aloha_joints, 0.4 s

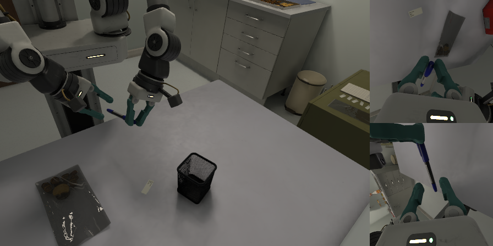R joints 4 29 20 123 63 35 -63, 397 36 190, 2 67 -74, 36 -70 -62, 32. L joints 19 33 21 111 29 35 -18, 474 93 181, 11 -47 -88, 9 -87 48, 10. Torso joints 665. Camera 903 -45 551, -63 43 -65, 51 86 7
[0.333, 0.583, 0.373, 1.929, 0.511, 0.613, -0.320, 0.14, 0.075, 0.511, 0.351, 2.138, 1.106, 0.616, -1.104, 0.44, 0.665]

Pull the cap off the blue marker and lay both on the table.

[0.333, 0.583, 0.373, 1.929, 0.511, 0.613, -0.320, 0.00, 0.052, 0.604, 0.389, 2.102, 1.166, 0.539, -1.162, 0.44, 0.665]
